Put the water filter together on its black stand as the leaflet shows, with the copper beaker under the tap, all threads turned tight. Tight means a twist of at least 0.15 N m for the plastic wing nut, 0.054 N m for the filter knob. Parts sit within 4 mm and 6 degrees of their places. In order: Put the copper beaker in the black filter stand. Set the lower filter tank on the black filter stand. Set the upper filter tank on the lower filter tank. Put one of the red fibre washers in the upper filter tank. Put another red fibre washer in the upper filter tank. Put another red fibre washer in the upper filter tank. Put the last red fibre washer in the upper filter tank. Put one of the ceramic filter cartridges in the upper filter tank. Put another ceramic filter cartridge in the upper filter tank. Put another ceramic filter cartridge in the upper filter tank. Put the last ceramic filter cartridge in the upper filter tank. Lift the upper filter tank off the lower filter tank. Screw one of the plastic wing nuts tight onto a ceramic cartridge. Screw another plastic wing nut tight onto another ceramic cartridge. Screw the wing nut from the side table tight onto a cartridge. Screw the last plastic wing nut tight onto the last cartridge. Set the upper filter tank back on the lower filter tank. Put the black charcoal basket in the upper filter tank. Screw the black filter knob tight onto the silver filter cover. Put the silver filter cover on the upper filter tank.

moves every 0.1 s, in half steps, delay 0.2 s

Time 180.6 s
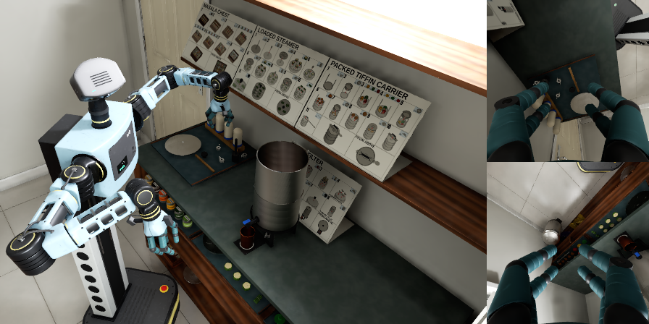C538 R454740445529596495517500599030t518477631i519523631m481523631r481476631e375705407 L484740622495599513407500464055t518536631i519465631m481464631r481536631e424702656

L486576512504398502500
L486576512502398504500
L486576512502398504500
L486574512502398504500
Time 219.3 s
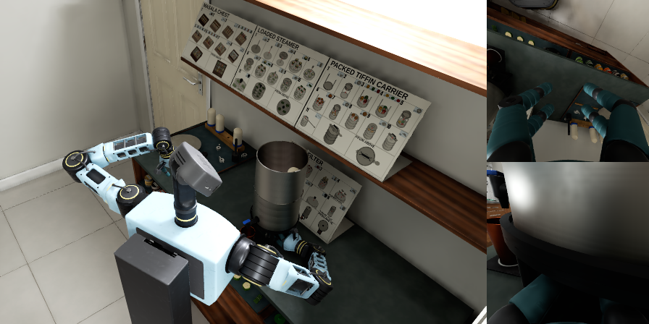C538 R548818534427509568567490574000t518524626i519535641m481535631r481490640e572772433 L444759554515596525413500550043t519530631i519470631m481471631r481529631e365724516

R494502502
R498502500
R500504498
R500504498
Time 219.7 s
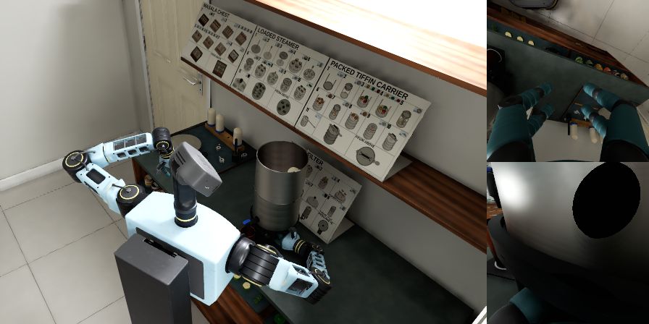C538 R547818535427509568567490574000t518524626i519535641m481535631r481490640e571773434 L443759554515596525413500550043t519530631i519470631m481471631r481529631e365724516

R500504498
R500504498
R498504498
R498504498
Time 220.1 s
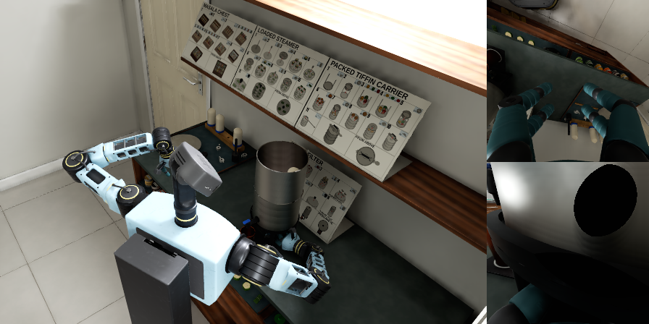C538 R547819535427509568567490574000t518524626i519535641m481535631r481490640e571773435 L444759554515596525413500550043t519530631i519470631m481471631r481529631e365724516

R498506498
R500498498r500499500
hold
hold
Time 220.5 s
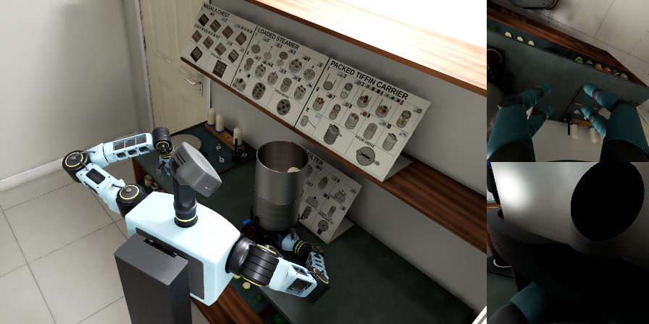C538 R547820535427509568567490574000t518524626i519535641m481535631r481492639e570773435 L443759554515596526413500550043t519530631i519470631m481471631r481529631e365724516

hold
hold
hold
hold
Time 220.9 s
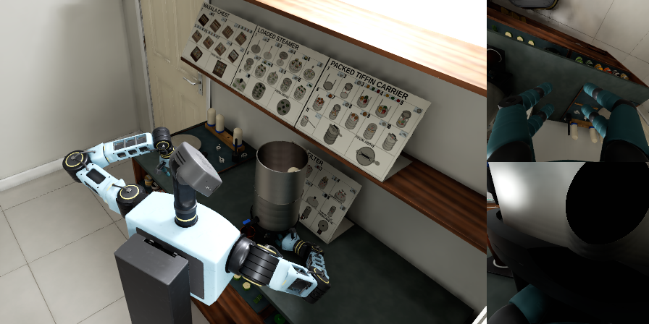C538 R547820535427509568567490574000t518524626i519535641m481535631r481491639e571773435 L444759554515596525413500550043t519530631i519470631m481471631r481529631e365724517

hold
R500500498
R502500496
R506500492
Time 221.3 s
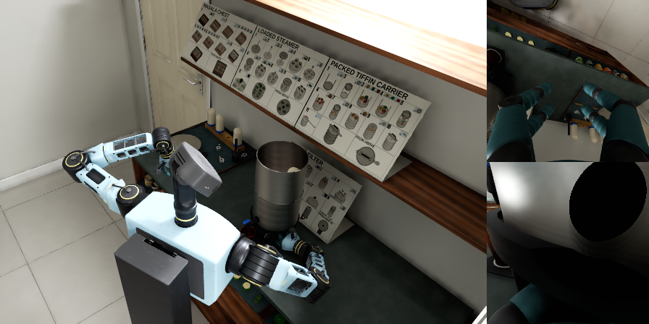C538 R547820535427509568567490574000t518524626i519535641m481535631r481491639e571773435 L443759554515596525413500550043t519530631i519470631m481471631r481529631e365724516

R512500488
R514500486
R516500486
R516500486
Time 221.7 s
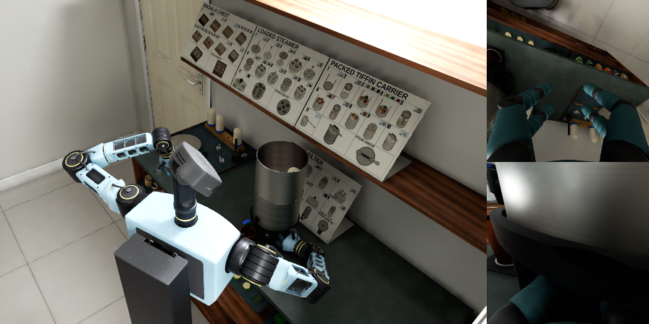C538 R548820534427509568567490574000t518524626i519535641m481535631r481491639e571773435 L443759554515596525413500550043t519530631i519470631m481471631r481529631e365724516

R518500487
R518500487
R516500488
R516500488
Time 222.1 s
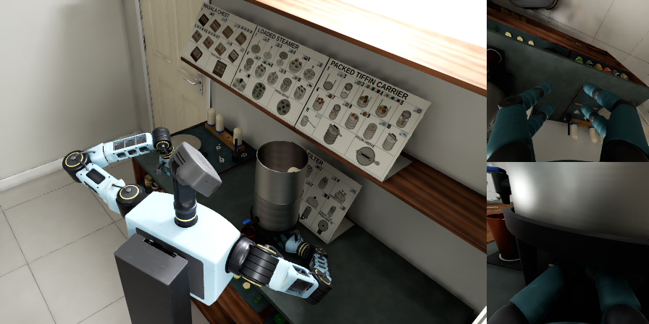C538 R551820532427509568567490573000t518524626i519535641m481535631r481490639e572773434 L443759554515596525413500550043t519530631i519470631m481471631r481529631e365724516

R514500488
R516500486
R516500486
R516500486
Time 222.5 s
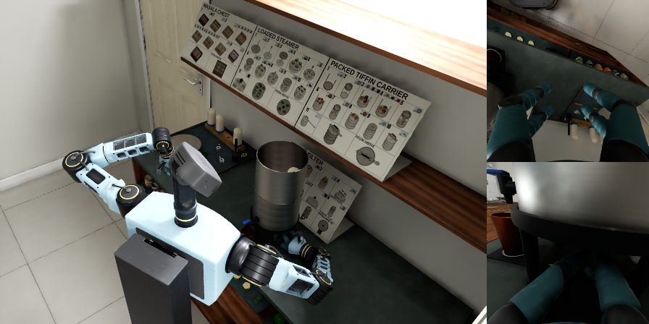C538 R554820530427509568567490573000t518524626i519535641m481535631r481490639e572772433 L443759554515596525413500550043t519530631i519470631m481471631r481529631e365724517

R516500486
R516500486
R516500486
R516500488
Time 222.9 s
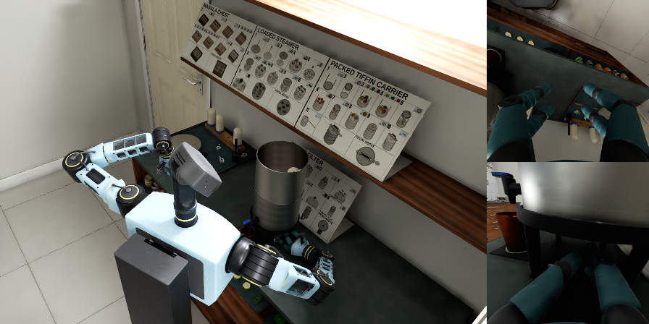C538 R557820529427509568567490573000t518524626i519535641m481535631r481490639e573772432 L443759554515596525413500550043t519530631i519470631m481471631r481529631e365724517

R512500490
R510500492
hold
hold
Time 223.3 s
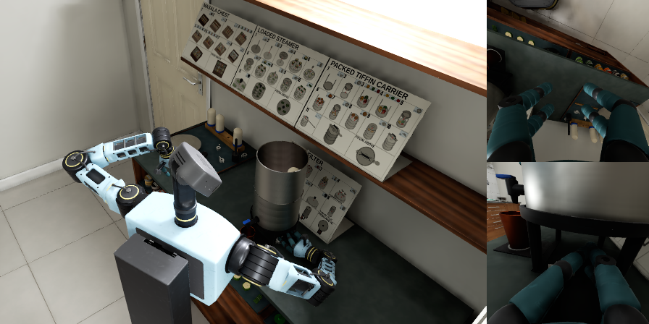C538 R559820527427509568567490573000t518524626i519535641m481535631r481490639e573771432 L443759554515596525413500550043t519530631i519470631m481471631r481529631e365724517

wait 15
R498500498
R500500494
R502500490
R507500482
R511500474
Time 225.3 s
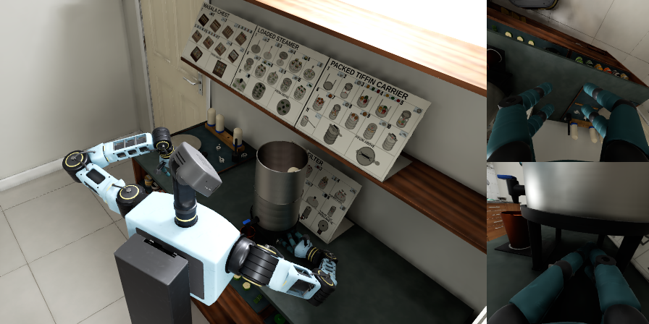C538 R560820526427509568567490574000t518524626i519535641m481535631r481490639e573771432 L443759554515596525413500550043t519530631i519470631m481471631r481529631e365724517

R515500468
R515500464
R513500464
R511500464
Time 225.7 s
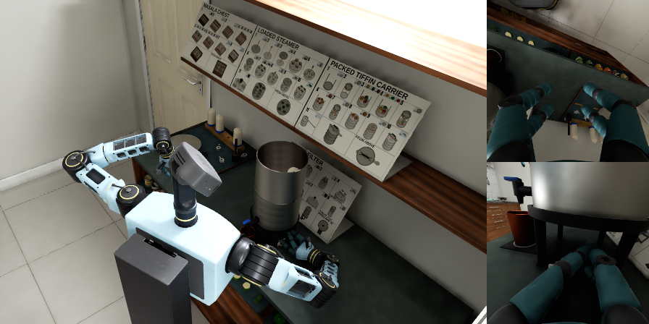C538 R561820523427509568567490573000t518524626i519535641m481535631r481491639e575771429 L443759554515596525413500550043t519530631i519470631m481471631r481529631e365724517

R505500464
R499500464
R493500464
R491500464
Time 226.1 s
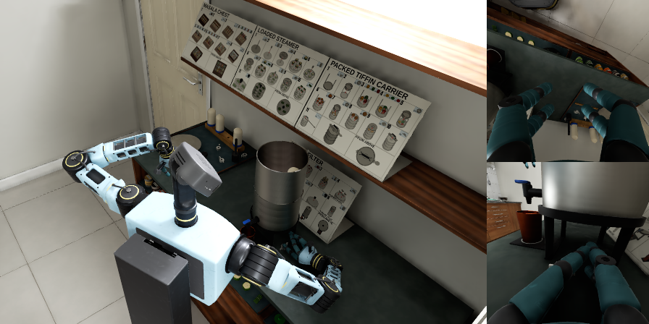C538 R563820518427509568567490573000t518524626i519535641m481535631r481491639e576770424 L443759554515596525413500550043t519530631i519470631m481471631r481529631e365724517

R489500462
R489500462
R487500460
R489500462
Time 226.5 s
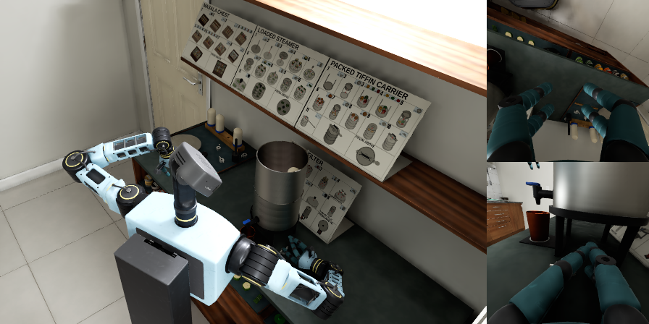C538 R562820512427509568567490573000t518524626i519535641m481535631r481492639e577769418 L444759554515596525413500550043t519530631i519470631m481471631r481529631e365724517

R487500464
R489500464
R487500464
R489500464
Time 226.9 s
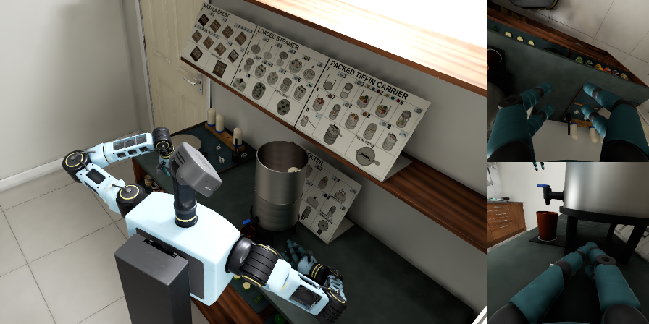C538 R561820506427509568567490573000t518524626i519535641m481535631r481492639e578767413 L444759554515596525413500550043t519530631i519470631m481471631r481529631e365724517

R487500464
R487500464
R489500462
R487500462
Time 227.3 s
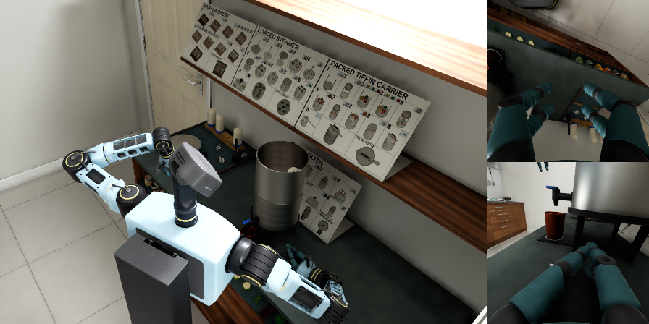C538 R559820500427509568567490573000t518524626i519535641m481535631r481492639e579765408 L444759554515596525413500550043t519530631i519470631m481471631r481529631e365724517

R489500462
R489500466
R491500472
R493500480
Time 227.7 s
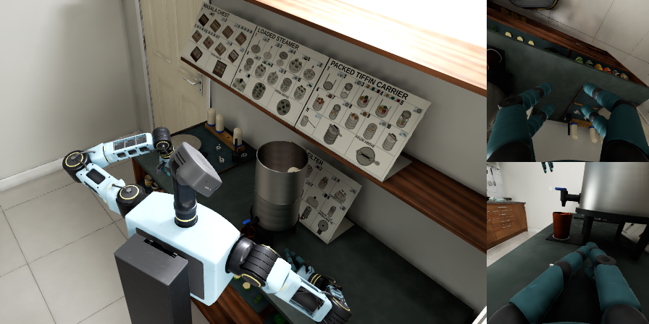C538 R557820494427509568567490573000t518524626i519535641m481535631r481492639e579763403 L444759554515596525413500550043t519530631i519470631m481471631r481529631e365724517

R494500486
hold
hold
hold
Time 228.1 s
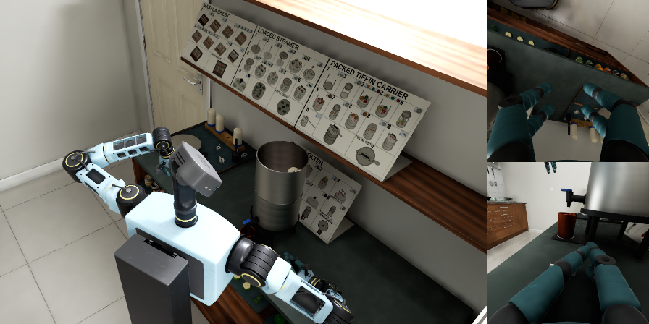C538 R556820490427509568567490573000t518524626i519535641m481535631r481492639e580761400 L444759554515596525413500550043t519530631i519470631m481471631r481529631e365724517

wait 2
R500496500
R498490500
R498480500
R498470498
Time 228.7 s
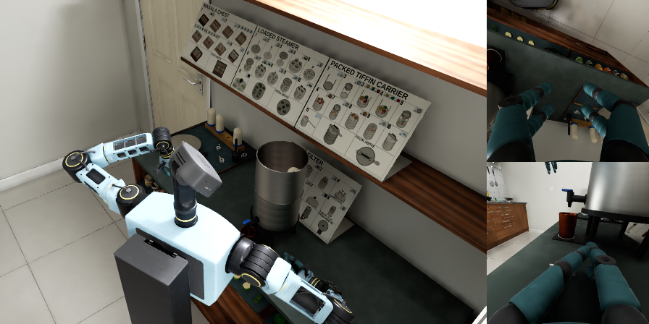C538 R556820490427509568567490574000t518524626i519535641m481535631r481492639e580761400 L444759554515596526413500550043t519530631i519470631m481471631r481529631e365724517

R504460494
R508450488
R514438484
R517434482
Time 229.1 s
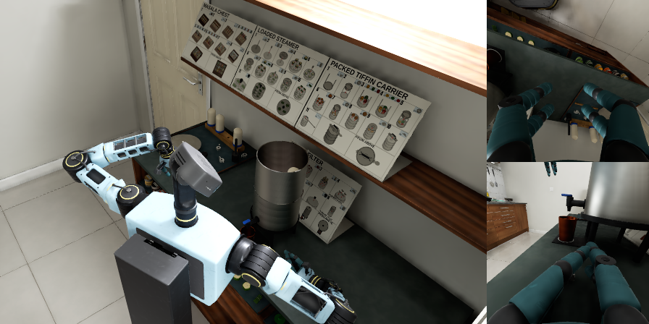C538 R556816490427510568567490573000t518524626i519535641m481535631r481490639e581758399 L444759554515596525413500550043t519530631i519470631m481471631r481529631e365724517

R514442484
R510456488
R504474492
hold
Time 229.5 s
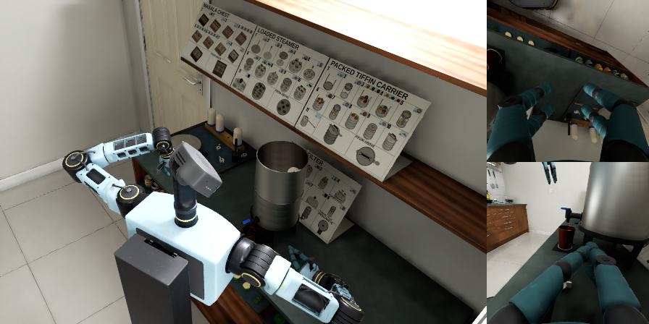C538 R559806487427510568567490573000t518524626i519535641m481535631r481490639e583750395 L444759554515596526413500550043t519530631i519470631m481471631r481529631e365724517

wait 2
Rr500499500
Rt500497502i500488499m500504501r500491501
Rt500469513i500505498m500515502r500472501
Rt500440514i500524494m500525501r500455496
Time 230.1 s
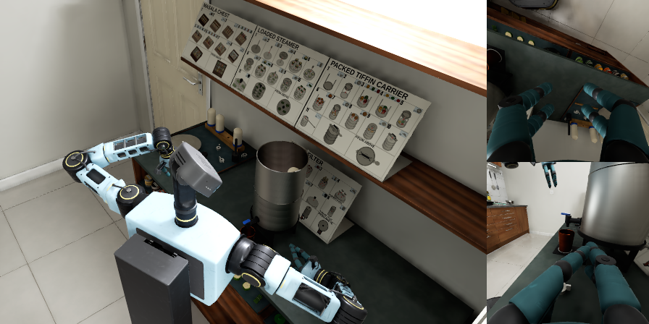C538 R559802487427509568567490574000t518524626i519535641m481535631r481490639e584747394 L444759554515596525413500550043t519530631i519470631m481471631r481529631e365724517

Rt500418503i500534491m500527499r500452491
Ri500529491
Rt500466492i500516494m500511498
Rt500486494
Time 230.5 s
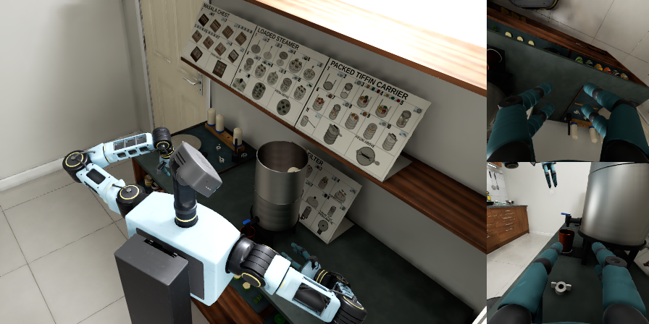C538 R559802487427509568567490574064t518471641i519551637m481555633r481453638e584747394 L444759554515596526413500550043t519530631i519470631m481471631r481529631e365724517

Ri500502499
R500498498
R500488498
R500476498
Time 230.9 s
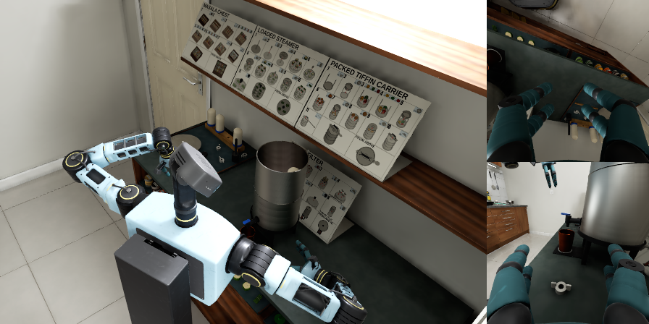C538 R559802487427509568567490574112t518435632i519566631m481566631r481435632e584747394 L444759554515596526413500550043t519530631i519470631m481471631r481529631e365724517

R502456498496494494500
R504440496490486488500
R510430496483470475500
R514428494477458463500
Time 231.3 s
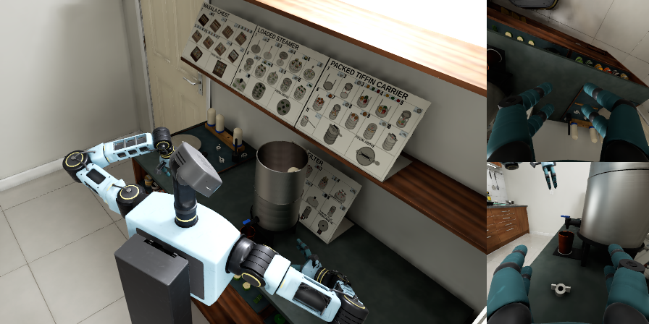C538 R560799487427510567566490574112t518434631i519566631m481566631r481434631e584744393 L444759554515596526413500550043t519530631i519470631m481471631r481529631e365724517

R520434493473444449500
R524440491472438437500
R526444491474434429500
R528446491480432425500
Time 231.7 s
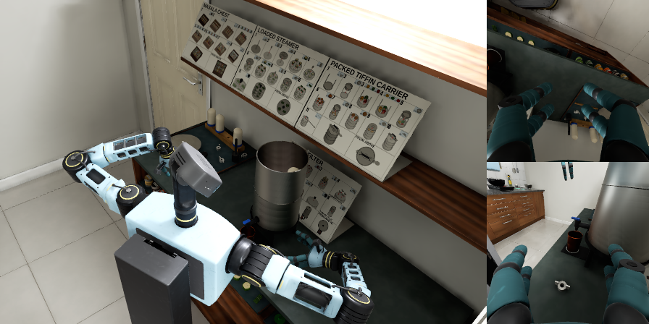C538 R561788485418531548547488588112t518433631i519566631m481566631r481434631e586737393 L444759554515596526413500550043t519530631i519470631m481471631r481529631e365724517

R526446491488432424500
R524446489494432424500
R520446489502432424500
R518446487510430424500
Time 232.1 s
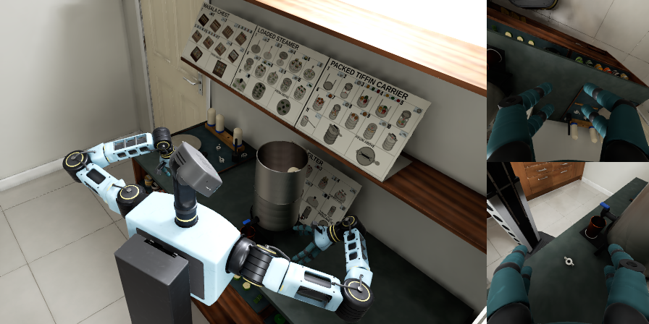C538 R566780483428568511505489599112t518433631i519566631m481566631r481434631e589739402 L444759554515596526413500550043t519530631i519470631m481471631r481529631e365724517

R518446487518430426500
R518446485526430431500
R519448483532430435500
R519450481538430437500
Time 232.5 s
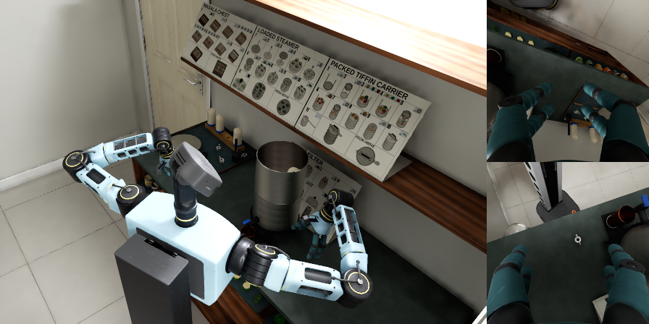C538 R571772481464593493462492592112t518433631i519566631m481566631r481434631e590738410 L444759554515596525413500550043t519530631i519470631m481471631r481529631e365724517

R519454479540436445500
R517460480539442453500
R512470484531456467500
R508478490523468477500
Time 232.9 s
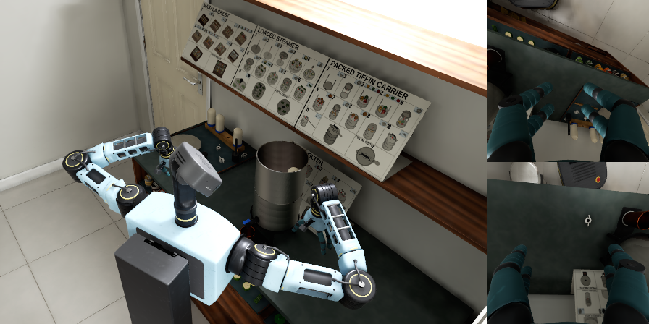C538 R575763478502600507427496568112t518433631i519566631m481566631r481434631e590732403 L444759554515596525413500550043t519530631i519470631m481471631r481529631e365724517

R506488494514482488500
R502494498
R500498498502498500500
hold
